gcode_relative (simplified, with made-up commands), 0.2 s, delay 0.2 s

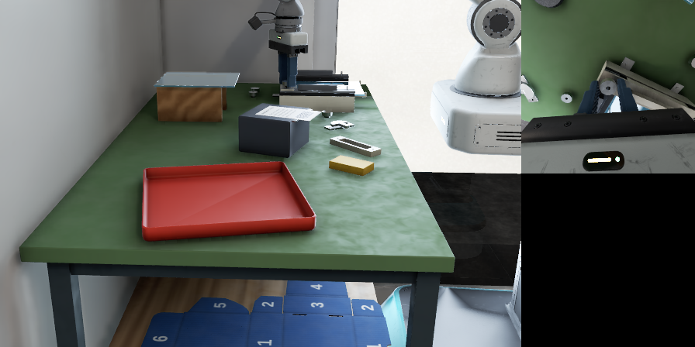R 526 -46 76, -1 0 -100, 56 -83 0, 28. Base. Camera 428 1509 402, 10 -93 -34, -99 -11 0

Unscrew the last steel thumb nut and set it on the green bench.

G91 G1 X0.0 Y0.0 Z0.0 A0.0 B0.0 C-1.7 S16.8
